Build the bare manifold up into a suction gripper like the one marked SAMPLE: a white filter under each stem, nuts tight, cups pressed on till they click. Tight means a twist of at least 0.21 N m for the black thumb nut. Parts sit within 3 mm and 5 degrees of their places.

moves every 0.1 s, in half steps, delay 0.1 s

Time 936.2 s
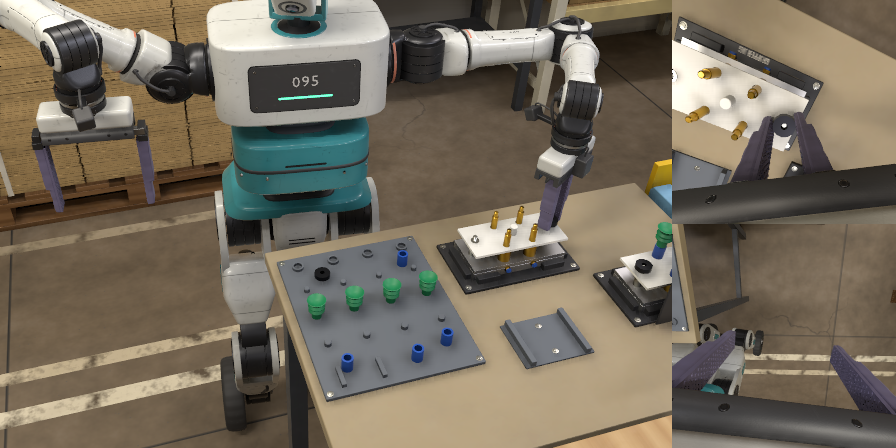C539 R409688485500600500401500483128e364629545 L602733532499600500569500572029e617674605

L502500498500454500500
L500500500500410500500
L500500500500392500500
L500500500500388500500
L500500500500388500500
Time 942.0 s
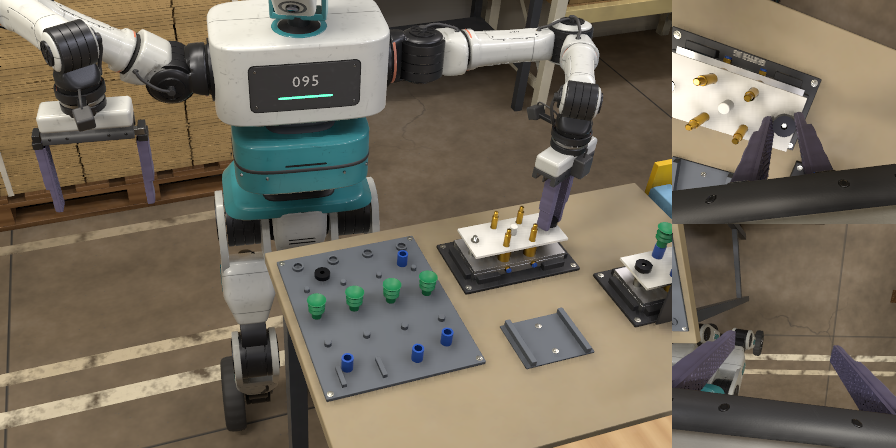C539 R409688485500600500401500483128e364629545 L602733532499600500570500572029e617674605

L502500500500392500500
L500500500500388500500
L498500500500388500500
L500500500500390500500
L500500500500390500500
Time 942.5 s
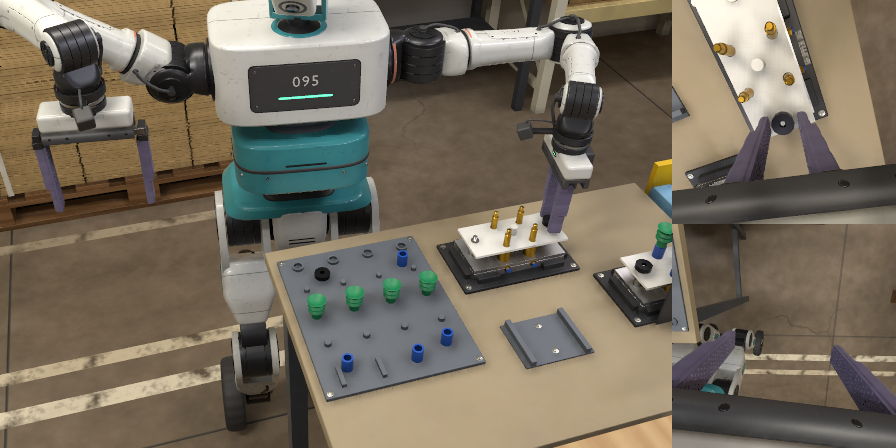C539 R409688485500600500401500483128e364629545 L603733532500600500481500598037e617674605

L500500500500390500500
L500500500500390500500
L500500500500388500500
L500500500500388500500
L500500500500390500500e502504500
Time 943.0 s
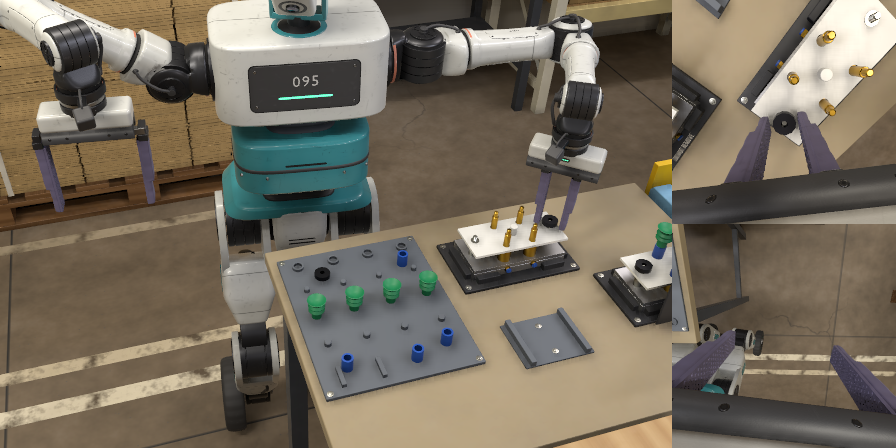C539 R409688485500600500401500483128e364629545 L603733532500600500406500533037e617674605

L500500500500390500500
L500500500500390500500
L500500500500388500500
L500500500500388500500
L500500500500390500500
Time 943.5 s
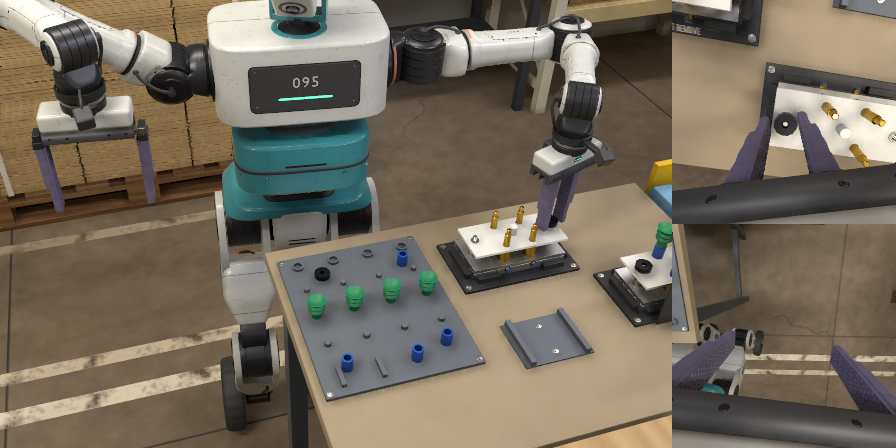C539 R409688485500600500401500483128e364629545 L603733532500600500424500435037e617674605

L500500500500390500500
L500500500500390500500
L500500500500390500500
Re498500500 L500500500500388500500e500508498
L500500500500396500483
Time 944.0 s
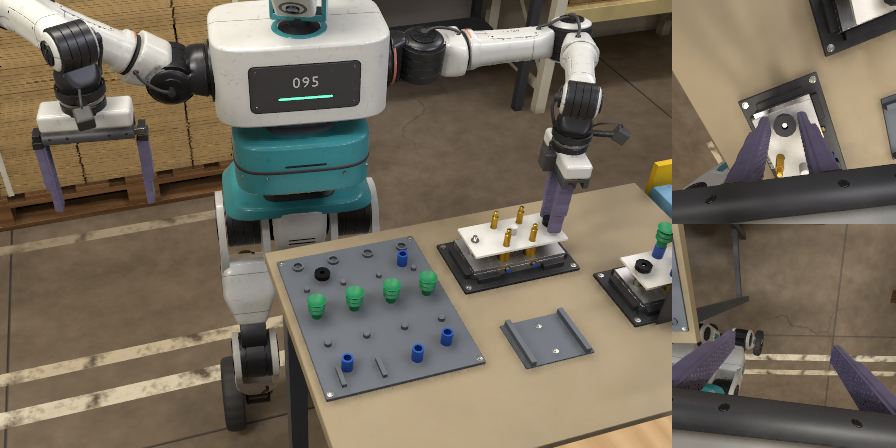C539 R409688485500600500401500483128e364629545 L603733532500600500529500404037e617674605

L500500498500438500500
L500502502502482500500
hold
hold
L500500500500502500500
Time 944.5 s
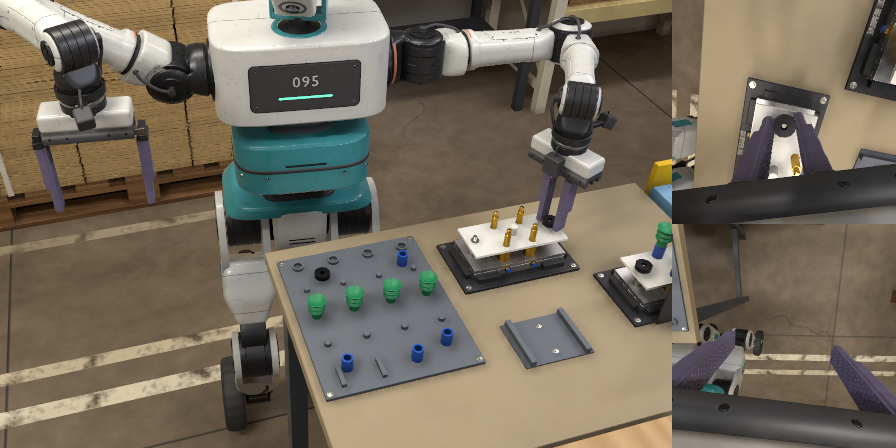C539 R409688485500600500401500483128e364629545 L603733532500600500562500422029e617674605

hold
hold
L500500500500548500500
L500500500500594500500
L500500500500610500500
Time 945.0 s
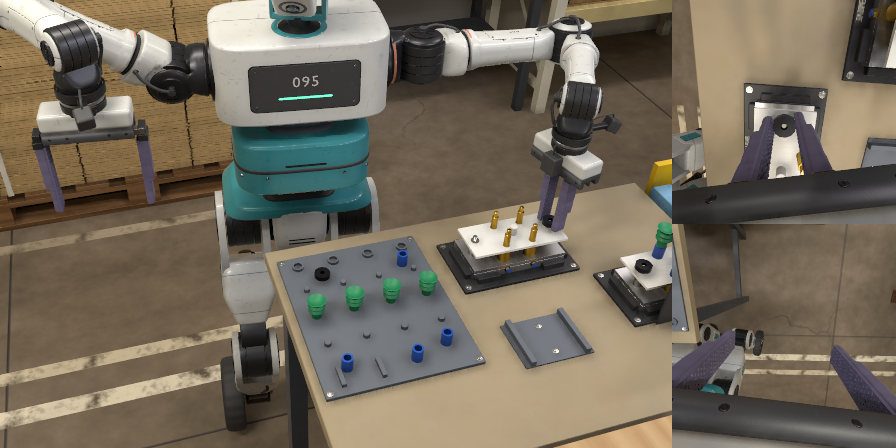C539 R409688485500600500401500483128e364629545 L603733532500600500540500409029e617674605

L500500502500610500500
L498500502500610500500
L500500502500610500500
L499500504500612500500
L499500504500612500500
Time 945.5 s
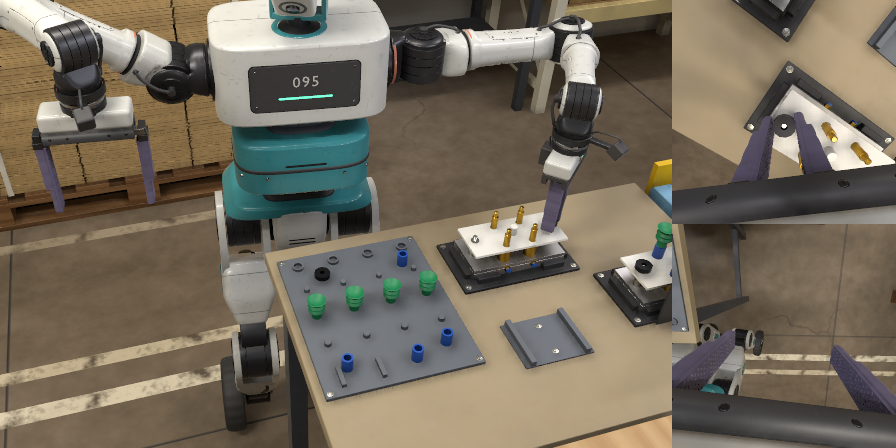C539 R409688485500600500401500483128e364629545 L603733531500600500442500419029e617674605

L499500504500610500500
L501500504500610500500
L501500504502612500500
L501500506502612500500
Re500498500 L503500505500610500500e500506502
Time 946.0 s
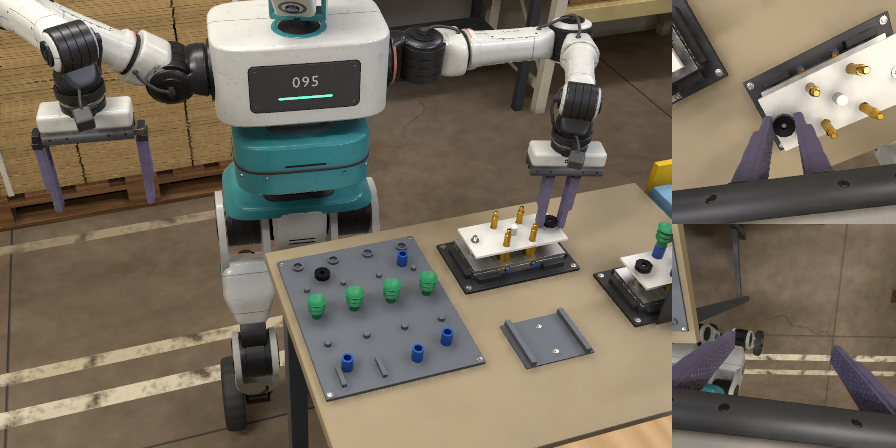C539 R409688485500600500401500483128e364629545 L603733531500600500401500510028e617674605

L504500503500610500490
L504500503500612498500
L504500503500612498500
L502500502500612498500
L502500502500608500500
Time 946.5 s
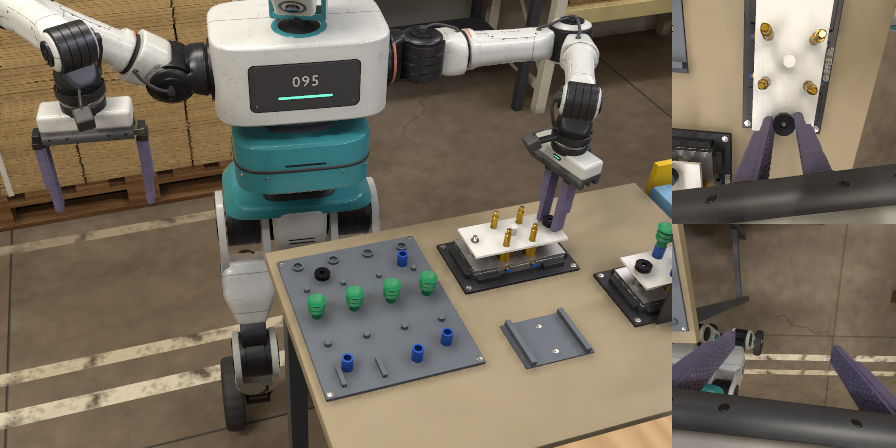C539 R409688485500600500401500483128e364629545 L603733532500600500457500590028e617674605

L498500500500460502490
hold
hold
hold
hold
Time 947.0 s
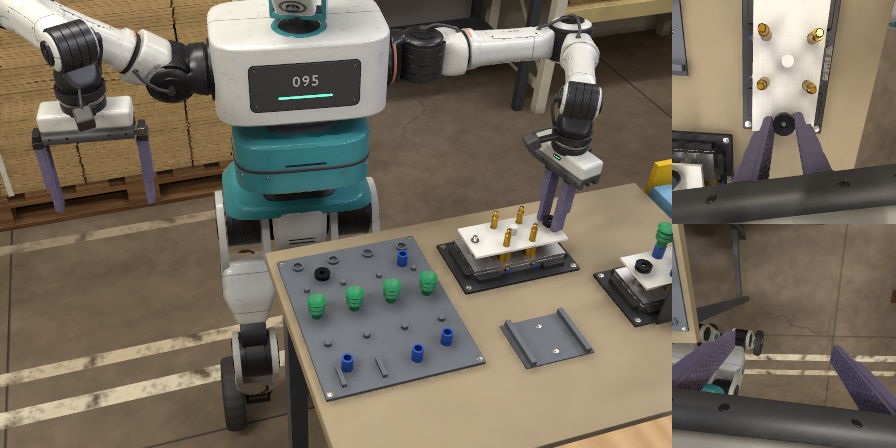C539 R409688485500600500401500483128e364629545 L603733532499600500450500587027e617674605

L500500500500512498500
L500500500500526498500
L500500500500530498500
L500500500500526500500
hold
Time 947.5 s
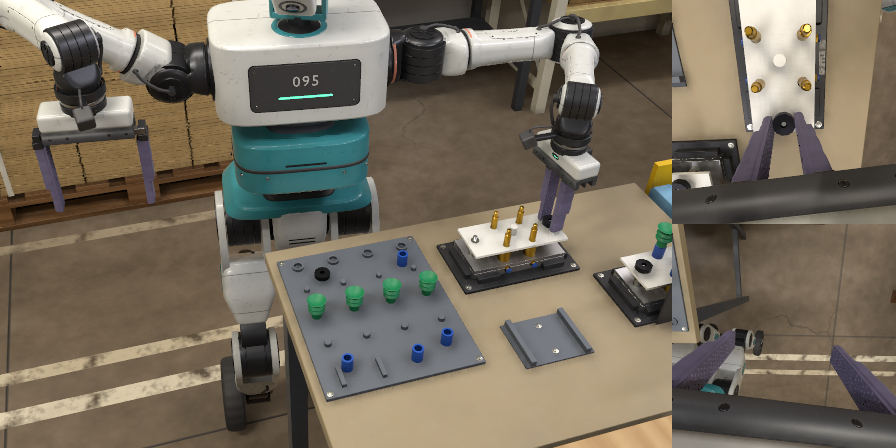C539 R409688485500600500401500483128e364629545 L603733532500600500464500593028e617674605

hold
hold
L500500500500504500513
hold
hold
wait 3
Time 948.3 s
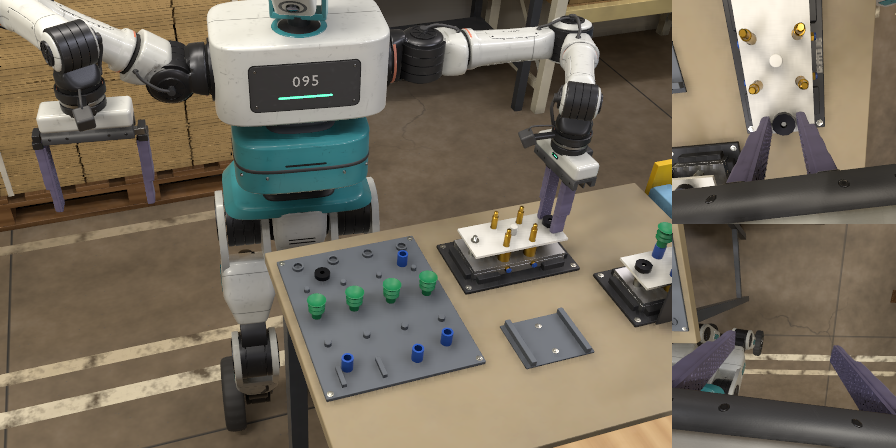C539 R409688485500600500401500483128e364629545 L603733532500600500466500594042e617674605

L500492500
L500476500
L496454499
L492432498
L480432496
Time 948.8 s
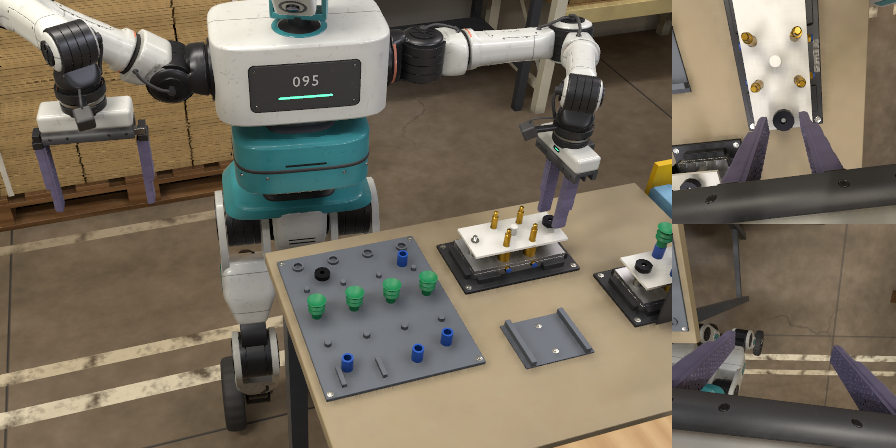C539 R409688485500600500401500483128e364629545 L603728532500600500467500594041e617674604

L467450493
L459472492502492498500
L457490491502476500500
L447506489500466500500
L429518486500466500500
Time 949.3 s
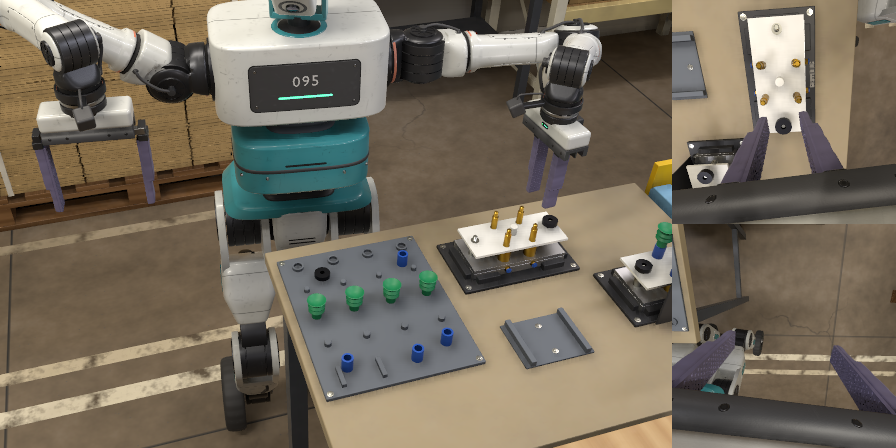C539 R409688485500600500401500483128e364629545 L593717529501600500456500590041e618673595

L414522481500466502500
Re500500500 L406524479500462502500e499492434
L404526481500462500500
L402524478500462500500
L402526478500462502500
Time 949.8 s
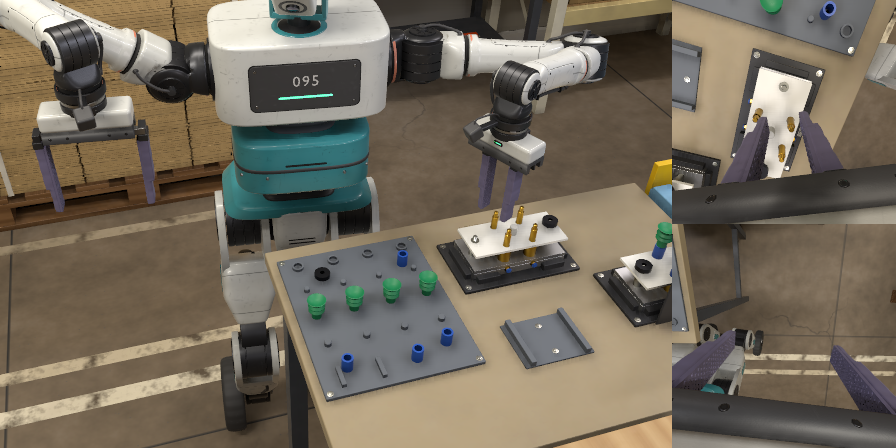C539 R409688485500600500401500483128e364629545 L568723524501600500429501570041e617672575

L402526480500462502500
L402524480500462502500
L402524478498462502500e458498406
L404526479498462502500e453496411
L404524479500460502500e440498411
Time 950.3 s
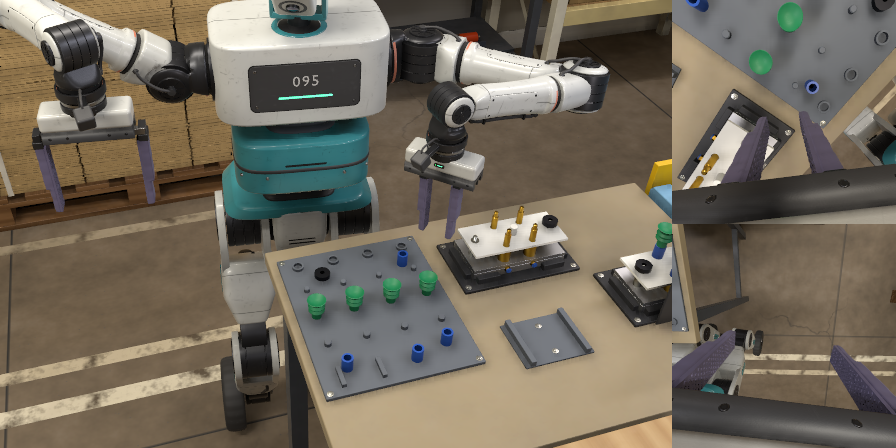C539 R409688485500600500401500483128e364629545 L544729519501600501410501544041e610672553

L404524481500460502500
L402524478498462502500
L402524478500462502500
L404526479500462502500
L406524481498464502500
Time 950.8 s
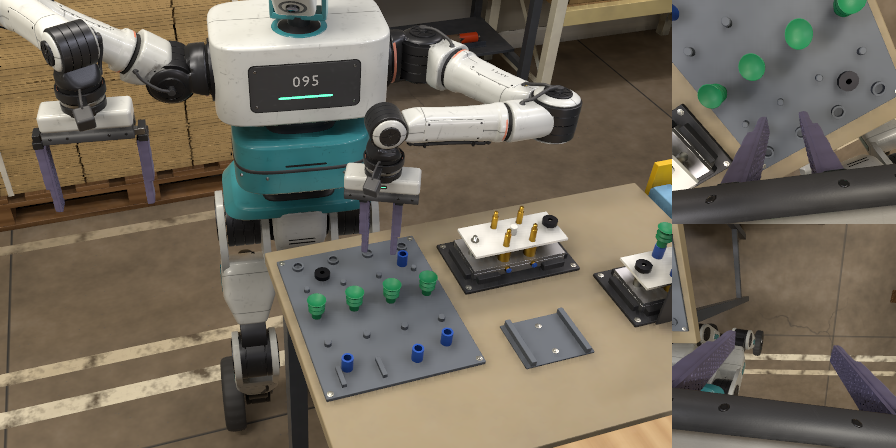C539 R409688485500600500401500483128e364629545 L518736513501600501400501509041e590673530

L408524482498464502500
L422520482500470502500
L444514487500478500500
L469508494498486500500
L488502498
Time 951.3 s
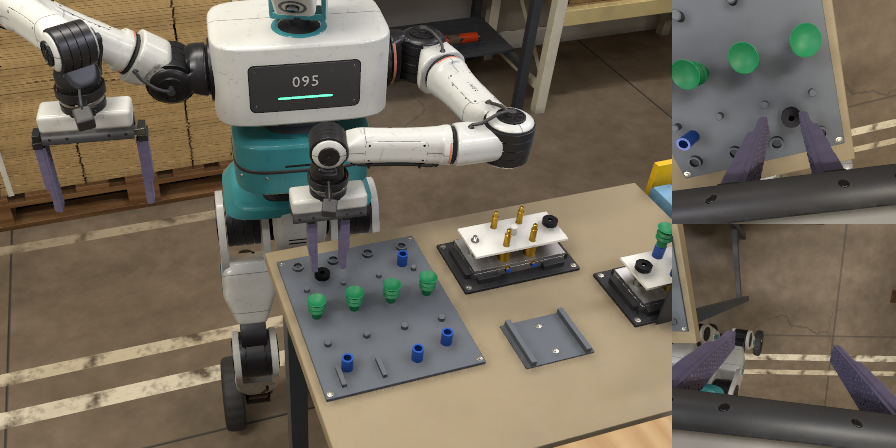C539 R409688485500600500401500483128e364629545 L496742508501600501402501479041e570676517

hold
L500500498
hold
hold
L500510500
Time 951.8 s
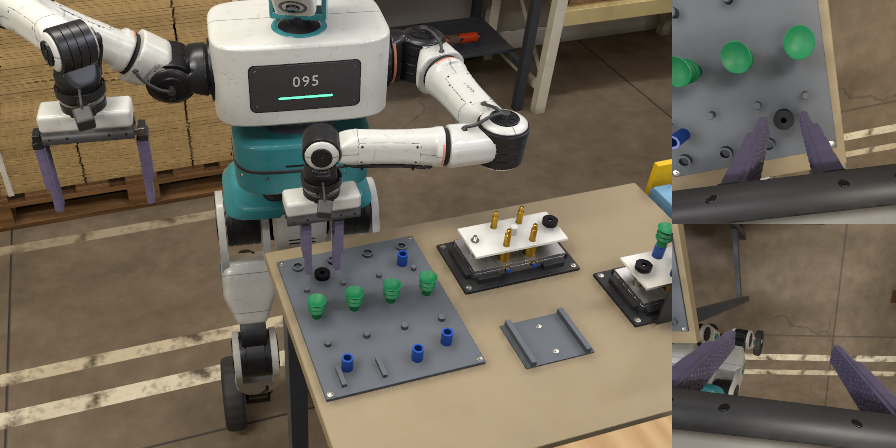C539 R409688485500600500401500483128e364629545 L494742508501600500403501477041e568676517

L502520500
L502524500
L500522502
L500516500
L500510500
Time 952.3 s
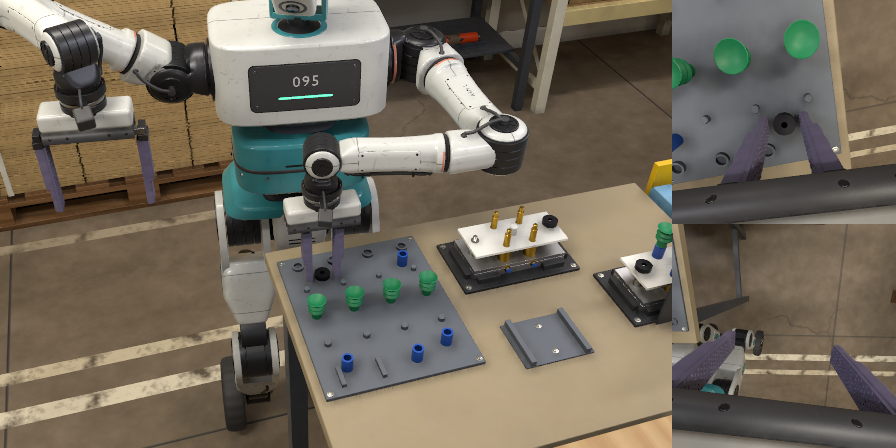C539 R409688485500600500401500483128e364629545 L494748508501600500403501477041e568679517

hold
hold
L500500500500500502460
hold
hold
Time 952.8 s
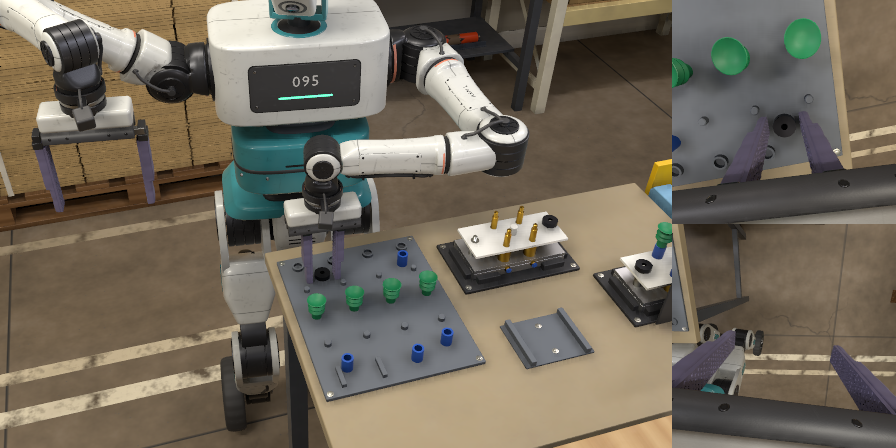C539 R409688485500600500401500483128e364629545 L494748508500600500403500477041e569679517

hold
hold
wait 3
L508488502
L518476504
L530476504500496500500
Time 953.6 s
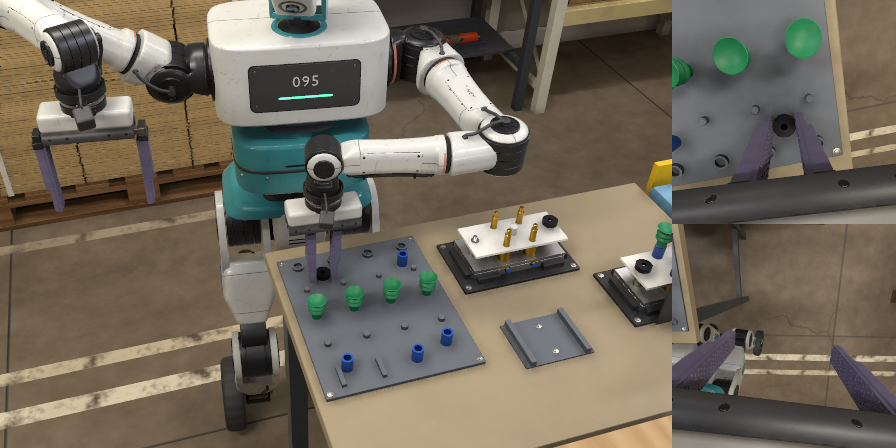C539 R409688485500600500401500483128e364629545 L495747508500600500403500477029e570679517

L538482505502490498500
L540486506502480498500
L540488506500470500500
L549486508500466500500
L563482511500464500500
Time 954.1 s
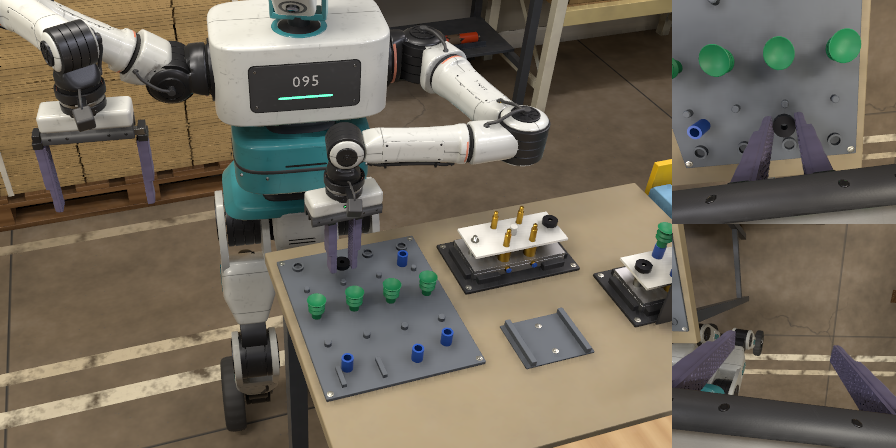C539 R409688485500600500401500483128e364629545 L505742510500600500407500463029e579676522

L573480513500464498500e565484544
L577480513500464498500e565482552
L577478511502464498500e564488556
L577478513502464498500e558490558
L577478511500462498500e555490562
